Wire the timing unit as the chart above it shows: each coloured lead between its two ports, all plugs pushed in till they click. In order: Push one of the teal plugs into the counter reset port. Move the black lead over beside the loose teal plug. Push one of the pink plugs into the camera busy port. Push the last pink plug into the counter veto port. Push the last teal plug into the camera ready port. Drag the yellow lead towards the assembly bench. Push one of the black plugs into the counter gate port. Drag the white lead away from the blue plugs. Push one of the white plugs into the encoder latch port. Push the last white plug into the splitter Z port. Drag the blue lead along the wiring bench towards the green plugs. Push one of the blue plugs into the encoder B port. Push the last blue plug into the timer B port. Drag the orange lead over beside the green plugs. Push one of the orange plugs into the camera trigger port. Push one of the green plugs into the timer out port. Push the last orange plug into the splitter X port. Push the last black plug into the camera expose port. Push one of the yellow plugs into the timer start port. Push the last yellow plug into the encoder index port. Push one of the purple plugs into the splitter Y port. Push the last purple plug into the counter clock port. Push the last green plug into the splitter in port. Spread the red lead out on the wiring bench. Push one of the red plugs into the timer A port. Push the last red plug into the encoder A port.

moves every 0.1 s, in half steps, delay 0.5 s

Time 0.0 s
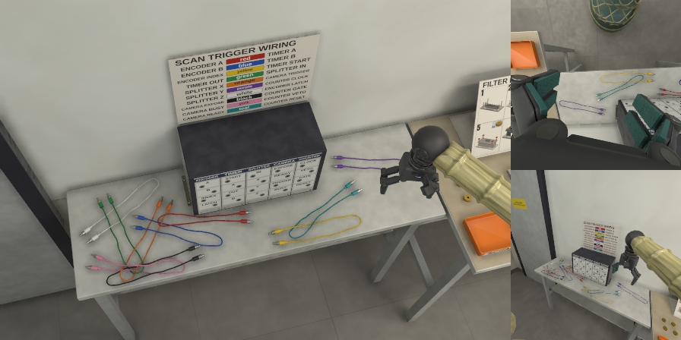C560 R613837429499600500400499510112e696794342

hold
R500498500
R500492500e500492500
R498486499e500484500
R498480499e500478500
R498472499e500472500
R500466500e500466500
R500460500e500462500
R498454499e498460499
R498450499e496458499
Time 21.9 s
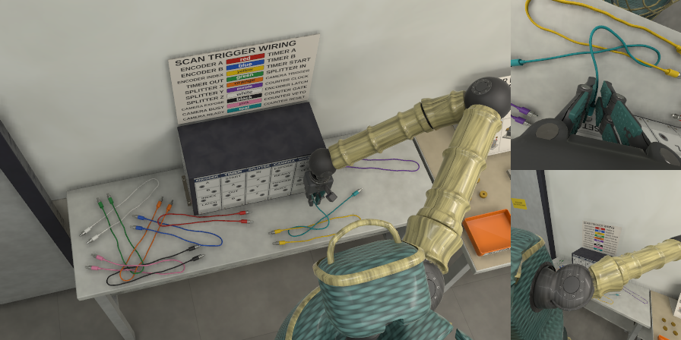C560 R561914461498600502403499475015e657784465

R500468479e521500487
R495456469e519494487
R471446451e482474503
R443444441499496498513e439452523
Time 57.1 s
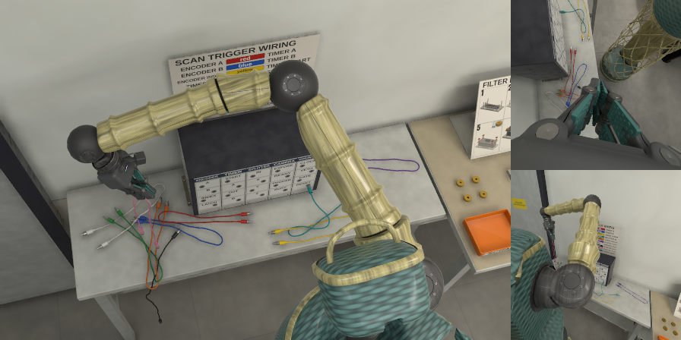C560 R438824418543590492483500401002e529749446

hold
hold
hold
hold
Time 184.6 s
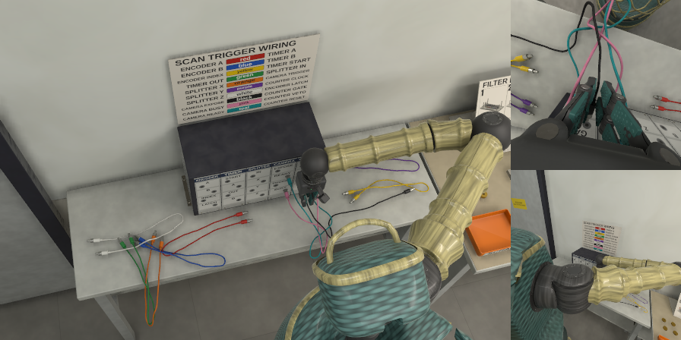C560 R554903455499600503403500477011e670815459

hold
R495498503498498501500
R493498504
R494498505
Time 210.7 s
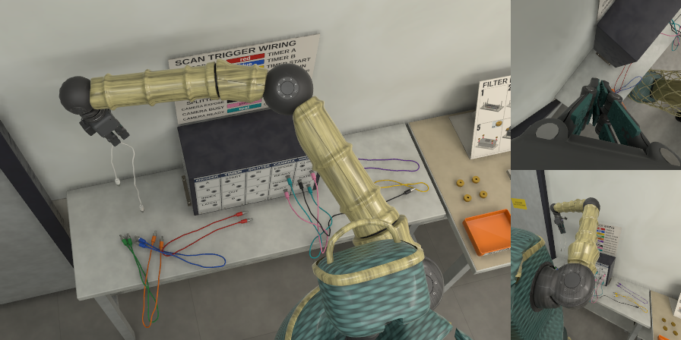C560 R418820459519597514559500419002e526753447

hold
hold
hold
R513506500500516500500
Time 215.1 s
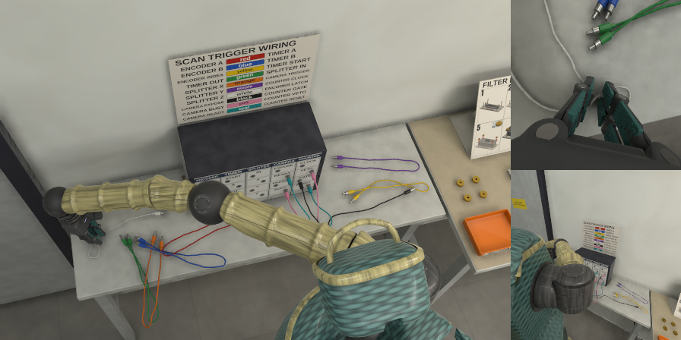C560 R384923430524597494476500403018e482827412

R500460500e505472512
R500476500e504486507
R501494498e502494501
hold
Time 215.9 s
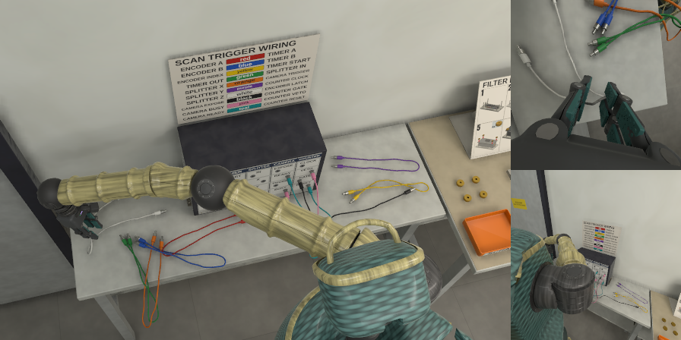C560 R384910430524597495476501403026e483817418

R503450503
R514426508499506502500
R528416513499518502508e539422556
R534428519501542504500e547426565
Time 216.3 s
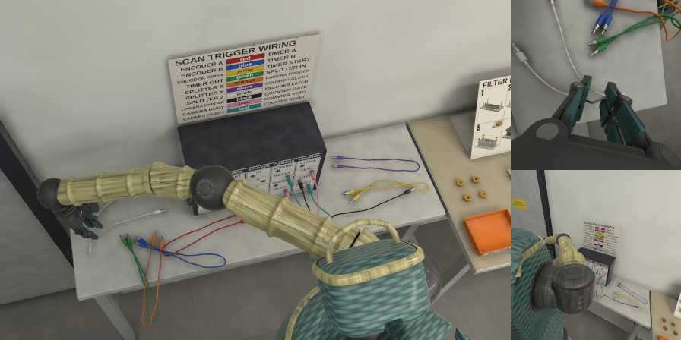C560 R384910430524597495476500403026e483817418

R536450519503566505500e557436566
R536466519503576505500e559442562
R535472517503578505500e553446554
R535480517505578506500e553444545
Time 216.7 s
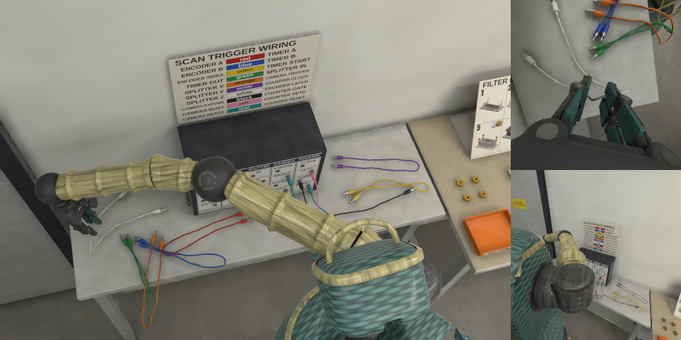C560 R386898431523597494472501404026e488804425

R533482516505578504500e550444536
R533486516506578502500e546448529
R532492518506576502500e539442516
R534496519506576502500e531440507
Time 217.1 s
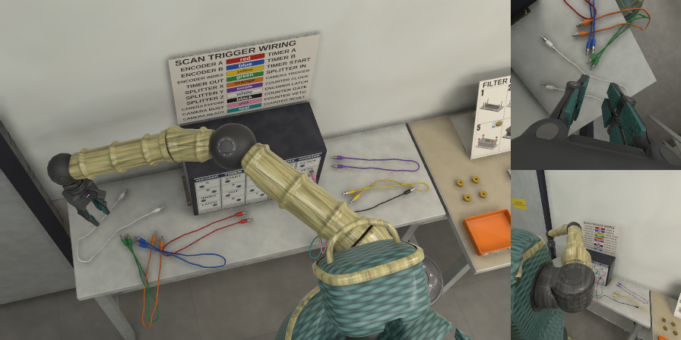C560 R393887435514598487431500428034e500790438

R535496517508576500500e525444501
R535502517507576498500e517448493
R535508517507578496500e507452483
R533512516507578496500
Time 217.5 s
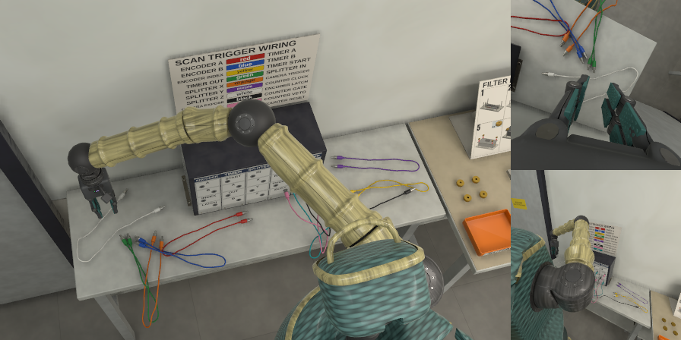C560 R401884439503599487402500480034e510777444

R533518516506576495500
R535526517504576495500e487472473
R536534519504576493500e481482473
R536544519504576493500e474490469
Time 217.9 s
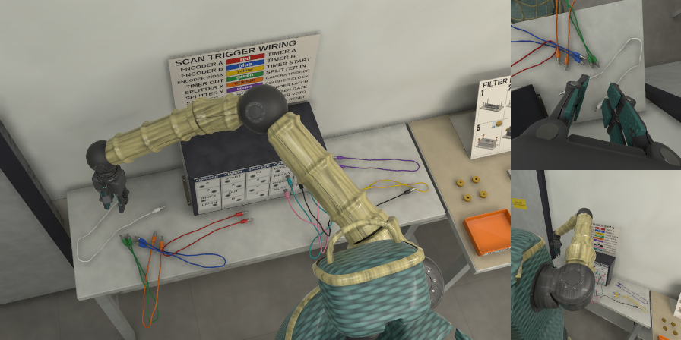C560 R408884443497600492408500538034e514765443

R535556515504572493500e460496454
R531576514504546495500e461520469
R528590513501520496500
R518584510
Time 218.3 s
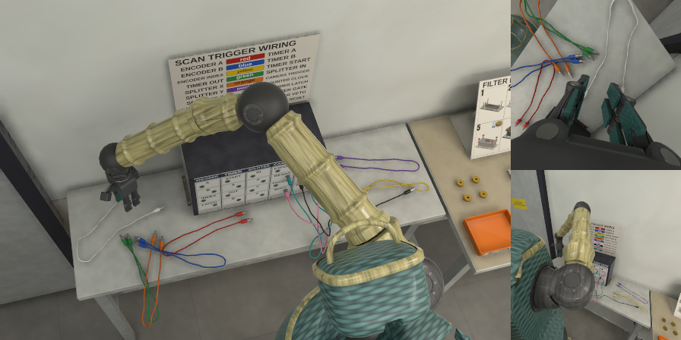C560 R415888446497600497439500579034e512759438

R507560504
R502530499
R501508496
R501500498
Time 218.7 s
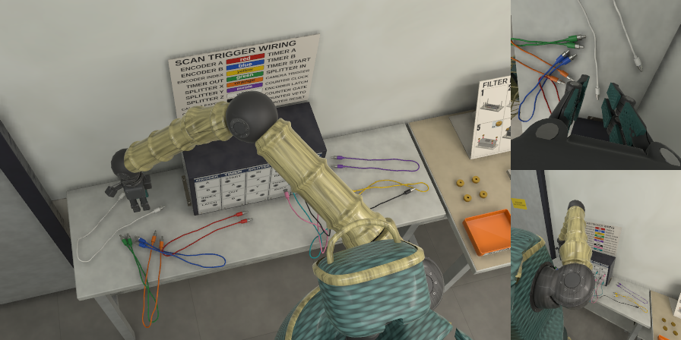C560 R422901450501600500484500599034e505760432

hold
hold
hold
hold
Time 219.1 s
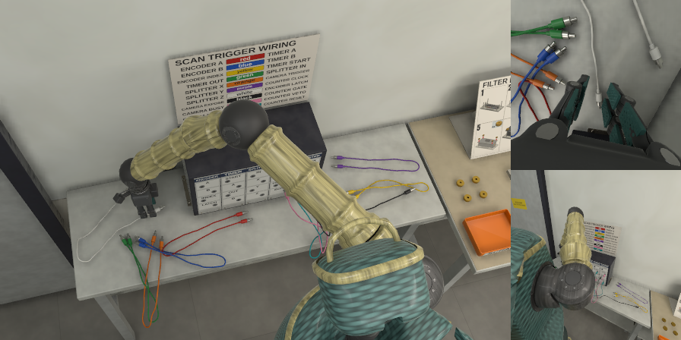C560 R425915451502600500487501599034e502769433

hold
R497504503499474502491
R494512505499448504500e517520528
R497520503499450504500e516526530
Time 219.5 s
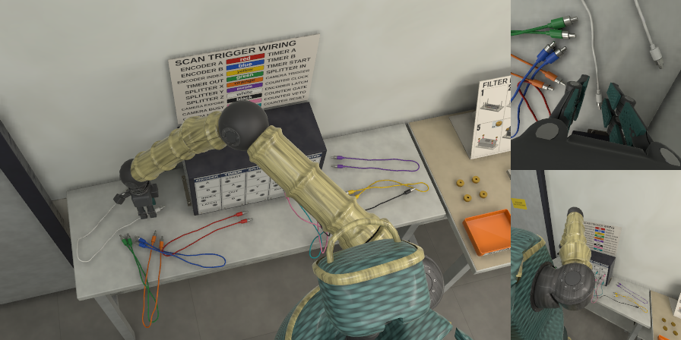C560 R425916451502600500487500599034e502769432

R499526504499466502500e508528521
R499526502500482500500e499526510
R499528498e496524505
R498522499
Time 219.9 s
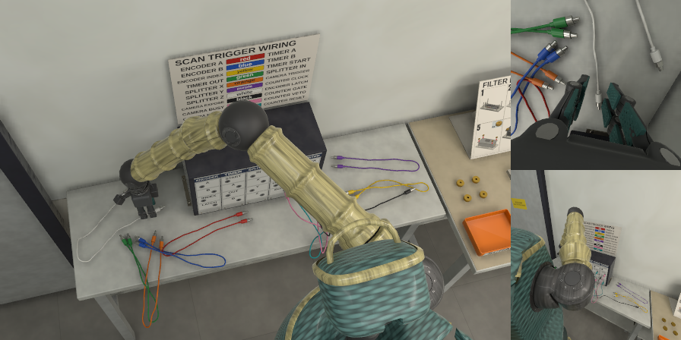C560 R424916452501600500473500596025e503771435

R500518500
R502512499
R501504498502500501475
hold
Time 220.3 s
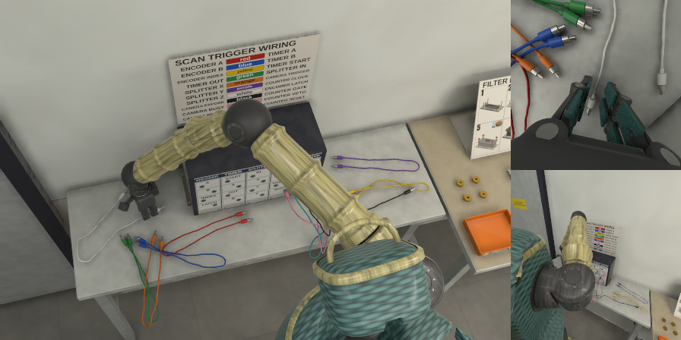C560 R424922452500600500452501588025e504777438

R501502498500500500500
hold
R500500500
R500492500
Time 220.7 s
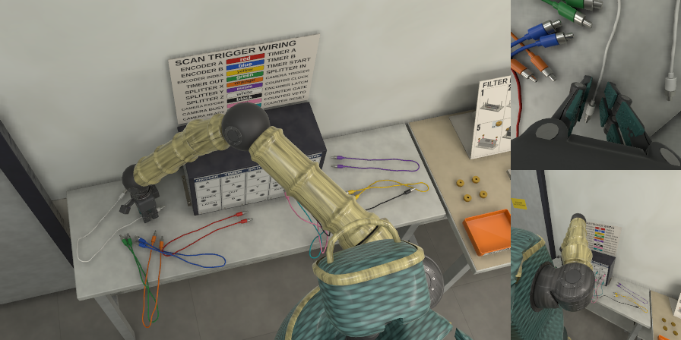C560 R424925452500600500452500588025e503778438

R500482500
R500464500
R502444499
R507416496e527436500
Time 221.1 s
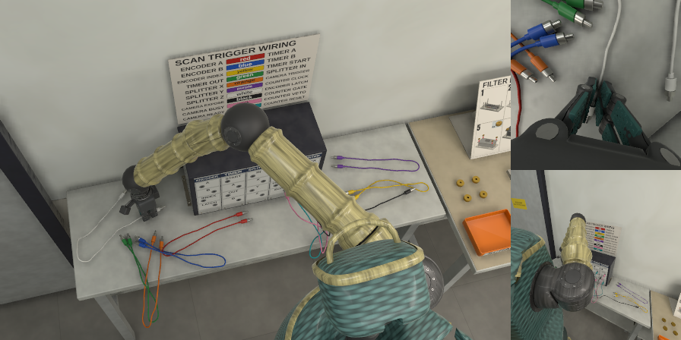C560 R424925452500600500452500588011e503778438

R514396490e538420499
R527388481498492499500e545408495
R540390470499482498500e552406493
R557402459501466498500e564408496
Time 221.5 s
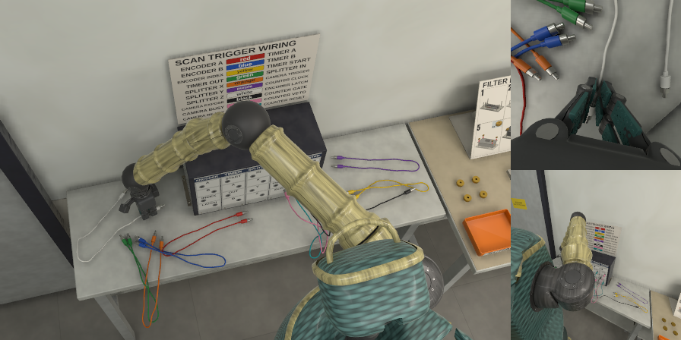C560 R424920452500600500452500588011e504772437

R574418449501450498500e572416503
R588438445499436498500e577430509
R599458444499426496500e577444515
R608484449499422496500e573460522
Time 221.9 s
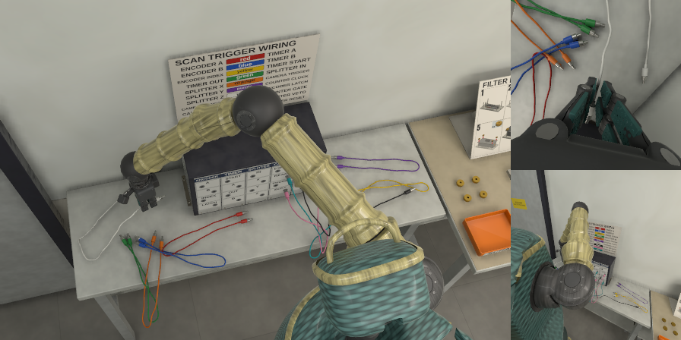C560 R429897449499600500448499586011e514752436

R611508457501420498500e566474524
R612534469501424498500e554494529
R606554482501430498500e537508530
R592574494501444498500e513524527
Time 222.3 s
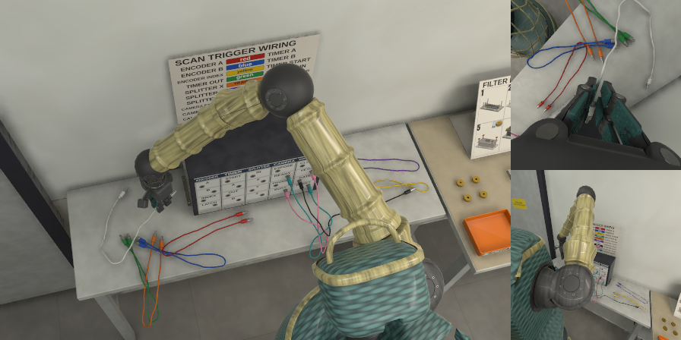C560 R446881438499600502418499558011e531735437

R575590506501458498500e487536521
R550596522501476498500e468550522
R526594533e459558519
R508576534
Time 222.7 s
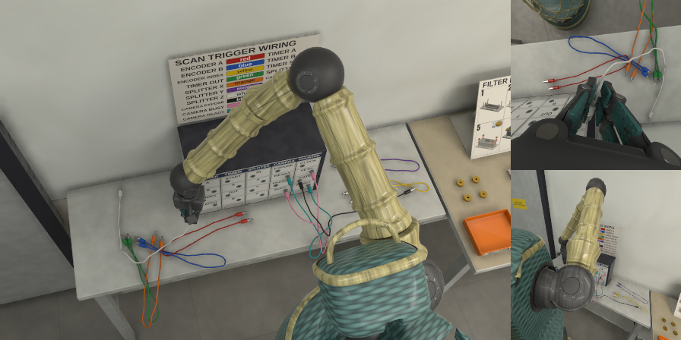C560 R470885429499600503400499503011e542732442

R500550527
R498522514
R498506506
hold
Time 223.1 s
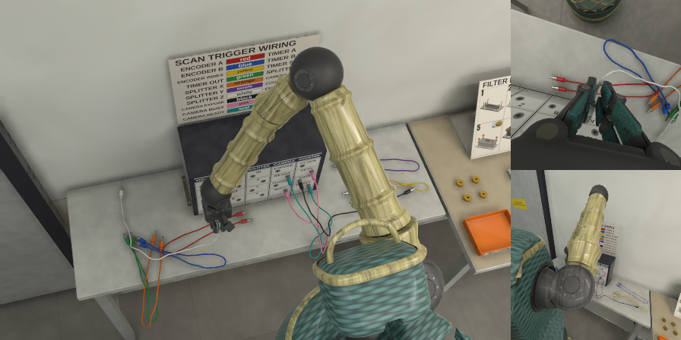C560 R484905432499600503403500476011e537743447

hold
hold
R494498505498500501500
R491496508496500501500
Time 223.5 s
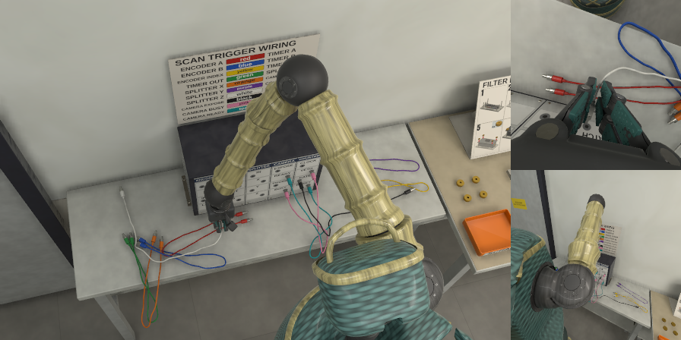C560 R485914438499600503403500476011e534748449

R495498509
R495500509
R496500507
R495498509
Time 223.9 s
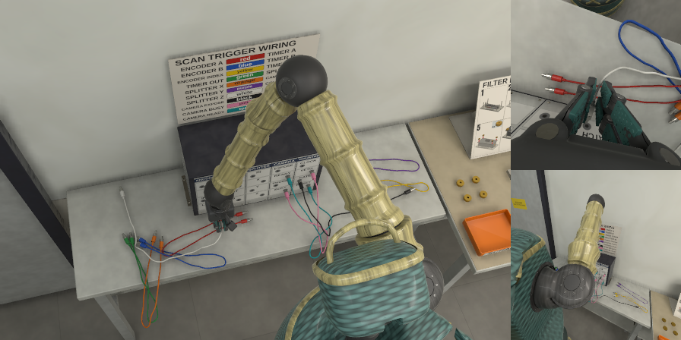C560 R484914438499600503403500476011e535748450

R496498513
R497500518
R495500517
R494500519e510506509
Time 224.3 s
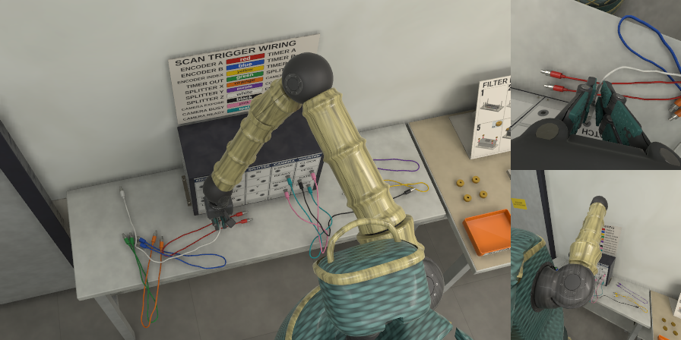C560 R483914440499600501403499476011e538750452

R494500519e506504506
hold
hold
hold
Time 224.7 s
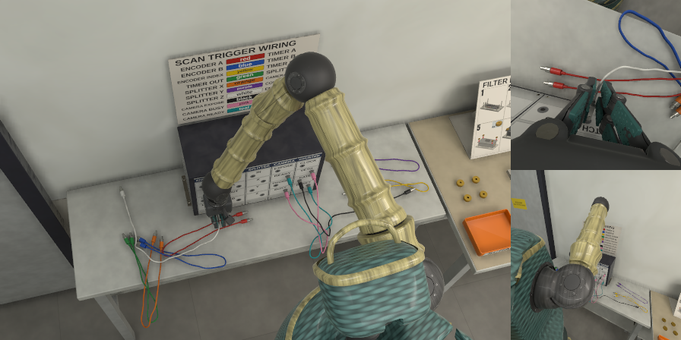C560 R483914442499600501403499476011e540752454

hold
hold
hold
hold
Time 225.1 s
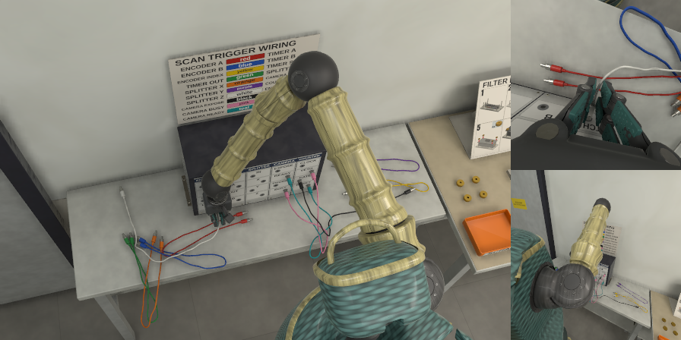C560 R483914443499600500403499476011e541753456

hold
hold
hold
hold
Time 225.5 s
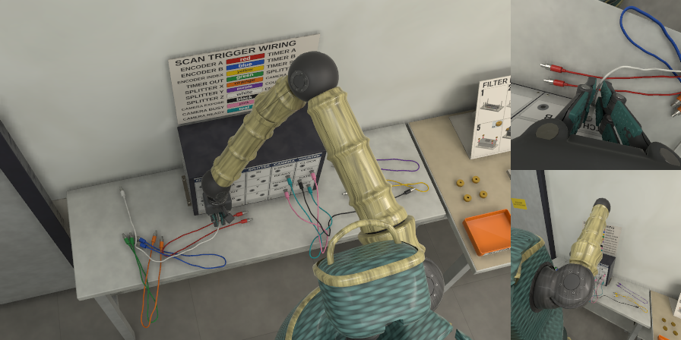C560 R483914443499600500403499476011e541752456

R498500508
R498500506502500501510
R499500504
hold
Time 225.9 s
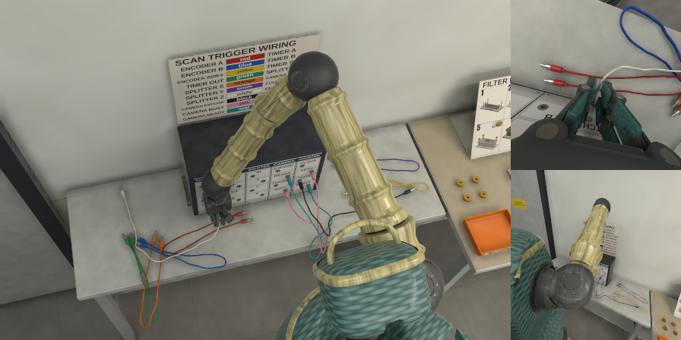C560 R483914443499600500403499476011e541753456

R500500500502500501500
R501498498
R502490494
R501482490
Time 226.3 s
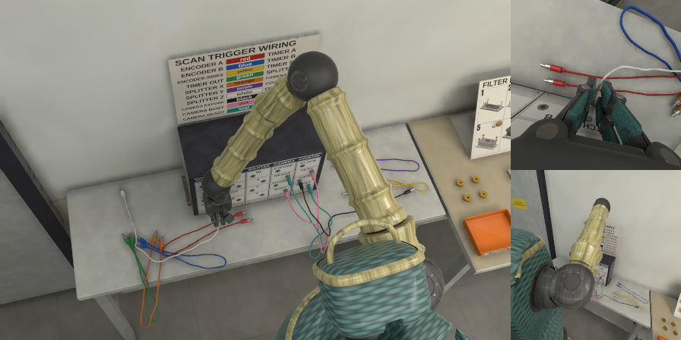C560 R482914443499600501403499476018e541752455

R501468482
R498454472e514466488
R482434463e519460485
R461418463500500500513e518456481
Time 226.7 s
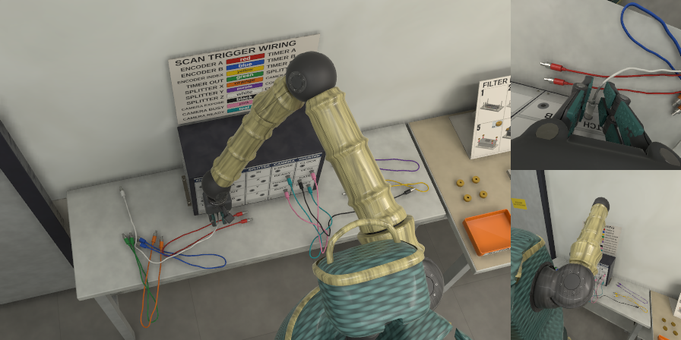C560 R483914443499600502403499477022e540751454

R433418471500498500500e509472484
R408428487498494499500e498494493
R394446503499494498500e486516504
R388458518501494498500e471530506
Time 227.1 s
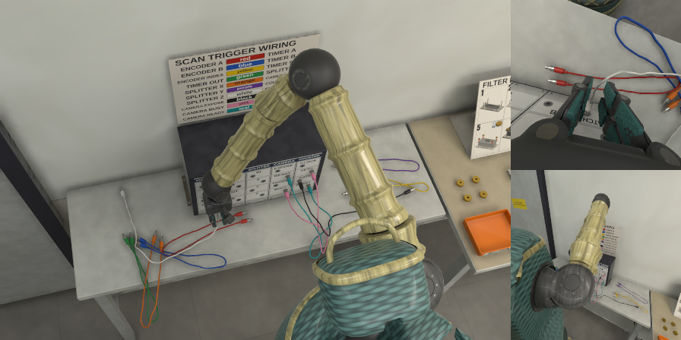C560 R482905438498600502403499476022e542743451

R387474535500492500500
R388488545499492502500
R392504553500492500500e451564510
R394516560500492500500e447578511
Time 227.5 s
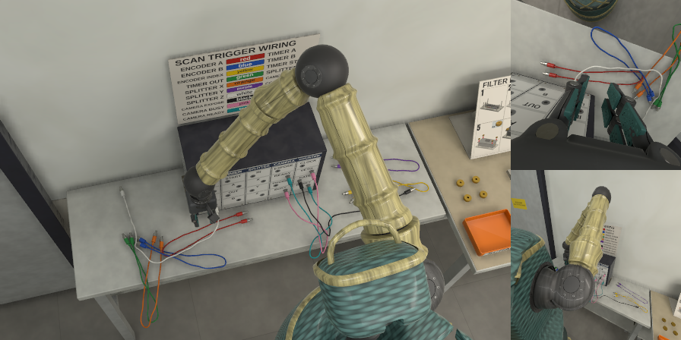C560 R466888433499600502404499474035e542740449

R399532563499494502500e442584505
R404546561501494502500e439590500
R409560558503494503500e437596495
R419572555502494501500e439600488
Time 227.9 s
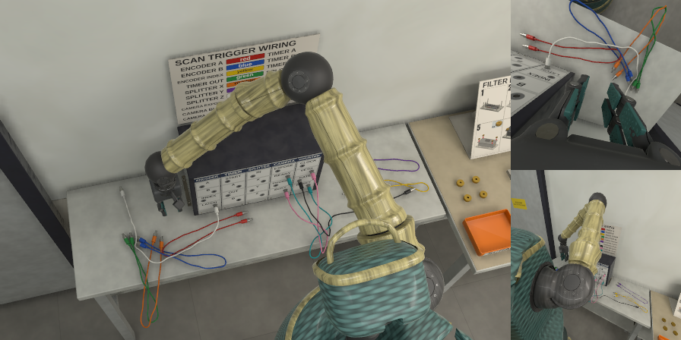C560 R444883440499600501405500469035e535747449

R434586545e442604484
R453594532e456598487
R473582519503500503500e469576491
R489560507e487548496
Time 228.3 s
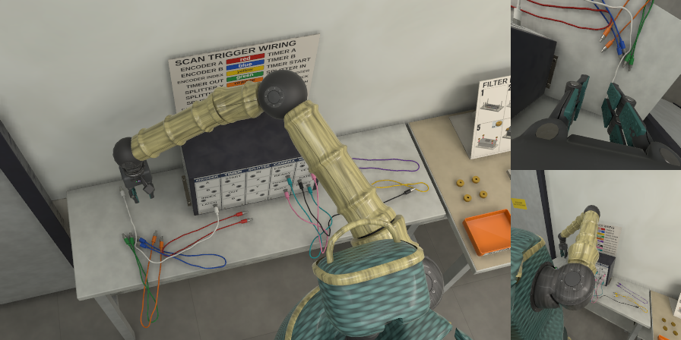C560 R422889453500600500407500464035e523766451

R498532501e494522498
R500512500e500506500
R500504500e499498498
Re501496498
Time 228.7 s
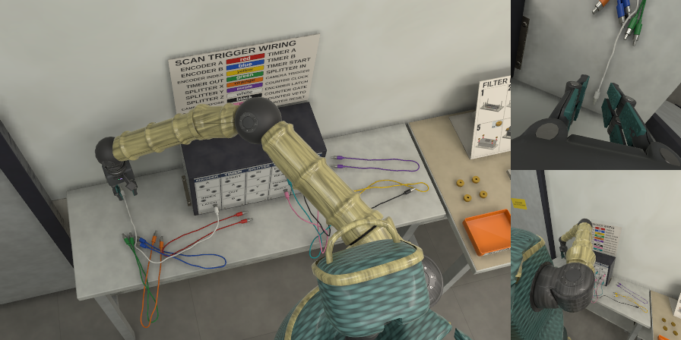C560 R406909464501600500408501462035e509793448

hold
hold
R494518498500500500491
R486536498500502500500
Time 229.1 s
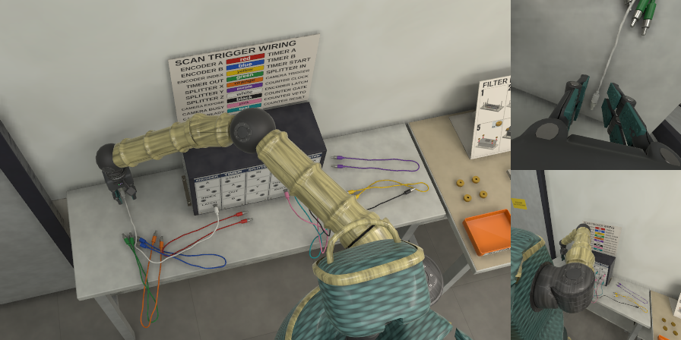C560 R406915464500600501408500462035e508796447

R488540498
R496534501
R500524500
R502516499
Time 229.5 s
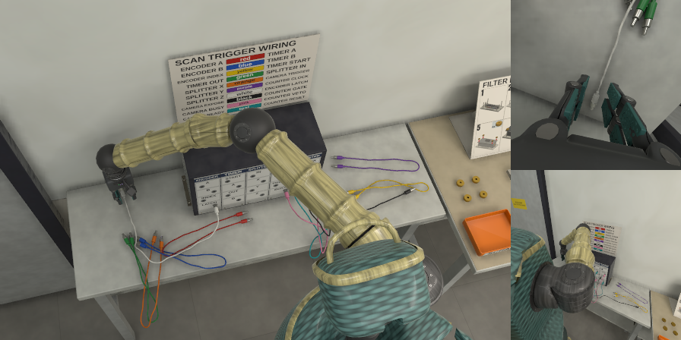C560 R405915464499600501408500462035e507798447

R501510498
R499506498500500500475
hold
hold
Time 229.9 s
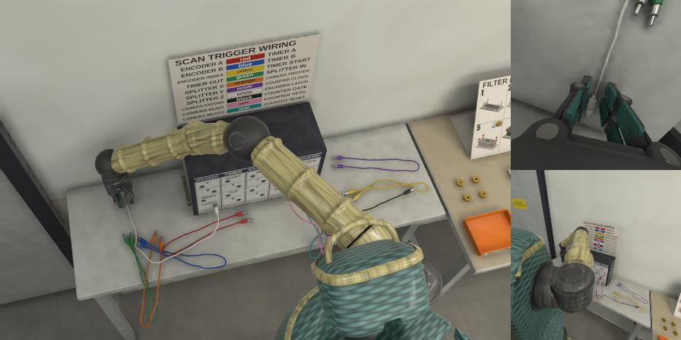C560 R403923464500600501407500462026e505803445

hold
R502502501
R502496501
R502484501
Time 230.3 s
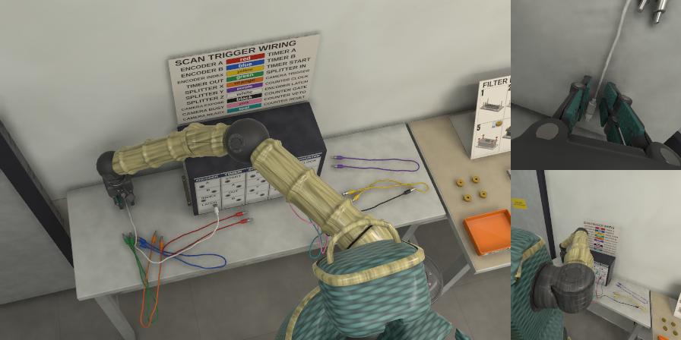C560 R403925464499600501407500462025e504805445

R502464499e508474507
R503444497e517462512
R511418493
R523400486
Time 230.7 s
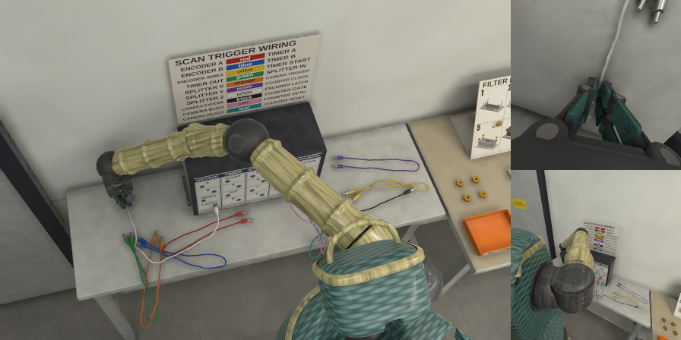C560 R403925464499600501407500463011e504805445

R540396472500500500500
R557402463e554392514
R573416453499502498500e562400515
R585432447499504498500e564404511
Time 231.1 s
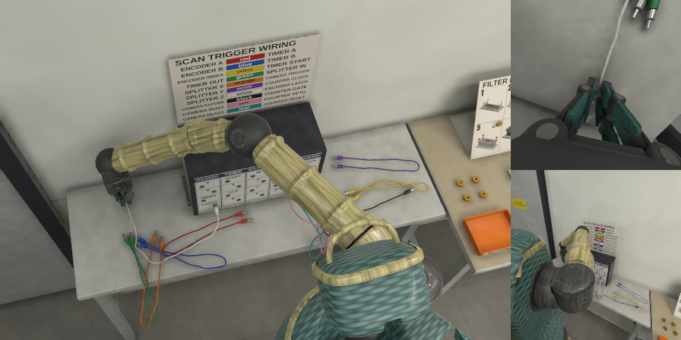C560 R404916464499600502407500462011e508795447

R593446443499504498500e563406505
R598454440499504498500e563412500
R602462441499504498500e562420496
R607472445498504499500e562426494
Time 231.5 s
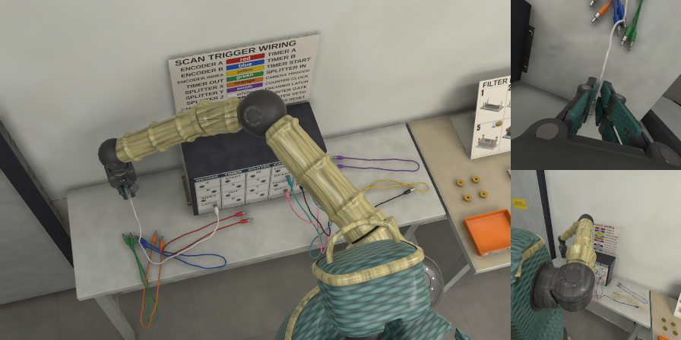C560 R414894457498600503407499463011e519771450

R611482452498506499500e562434494
R615488458499506498500e561440493
R617496465499504498500e559448493
R619504474501504498500e558454495
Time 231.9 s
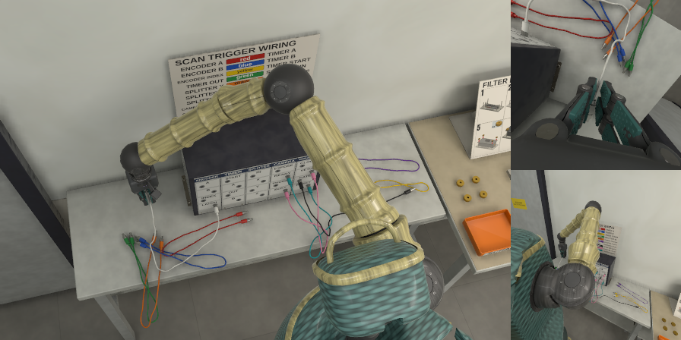C560 R432884446498600503406499465011e529755450

R620512482501506498500e556462496
R621518493e553466497
R619526501499504498500e548474500
R617532508501506498500e541482502
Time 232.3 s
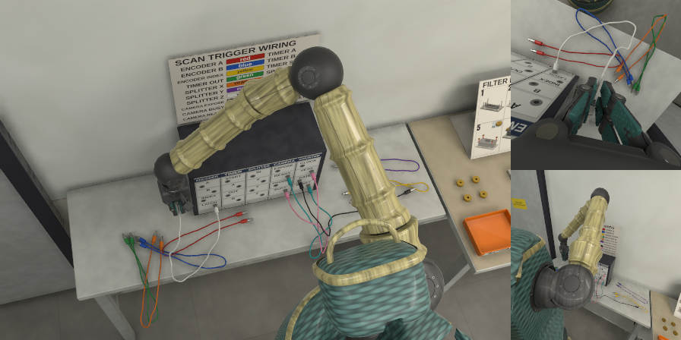C560 R460879434498600503405499469011e546736447

R615540514501506498500
R609548519
R601560527501502498500e503510509
R588570533e495528522
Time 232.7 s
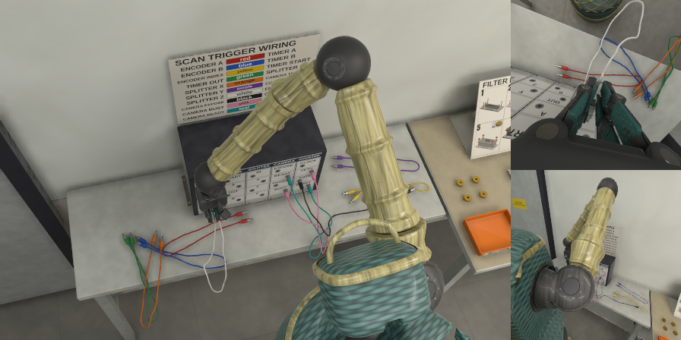C560 R483882431498600503404499472011e555729446

R565580541500502500500e487550536
R540584546e488566546
R518570537
R503548526502500499500
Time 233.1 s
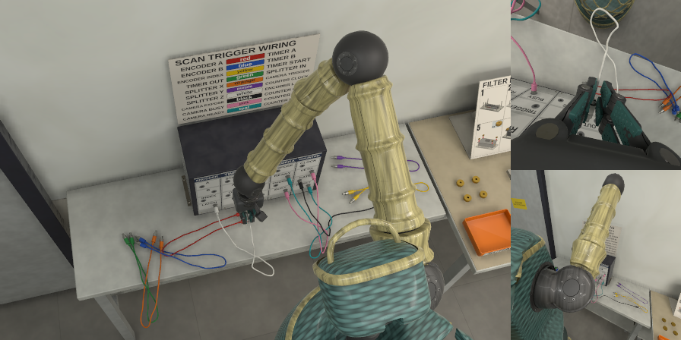C560 R511892435498600503403499475011e562728448

R497522516
hold
R499498502
hold
